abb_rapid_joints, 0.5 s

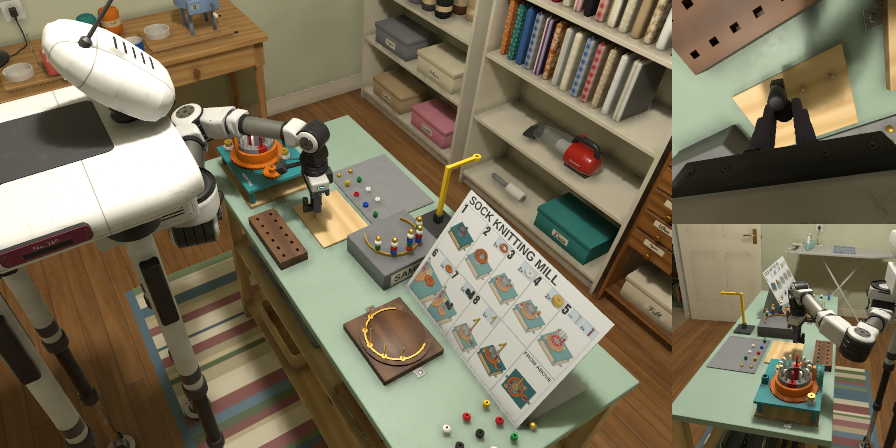R joints -76 92 77 133 80 98 135, 580 55 81, 0 -1 -100, 22 98 0, 21. Torso joints 548. Base. Camera 66 -939 1083, 36 62 -69, 86 -50 0
MoveAbsJ [-75.7,92.2,77.4,132.8,79.6,97.5,134.8], vmax, fine, tool0;
g_MoveTo 21.0;
Set_torso [547.6];
Set_base [0.0,0.0,0.0];

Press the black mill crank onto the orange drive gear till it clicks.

MoveAbsJ [-88.3,96.1,74.5,129.9,74.9,97.8,101.8], vmax, fine, tool0;
g_MoveTo 12.2;
Set_base [-0.1,0.2,0.0];
